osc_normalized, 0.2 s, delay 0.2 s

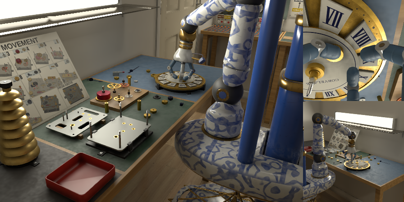R 308 -141 828, 8 9 -99, 58 80 12, 29, tips 0 -27 133, 18 8 131, -18 9 131. Base. Camera -140 982 1269, 42 -81 -41, -88 -47 2

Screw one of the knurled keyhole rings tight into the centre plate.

[-0.025, -0.070, 0.018, -0.061, -0.002, 0.302, 0.58, 0.000, 0.017, -0.002, 0.000, 0.000, 0.000, 0.000, 0.000, 0.000, 0.000, 0.000, 0.000]
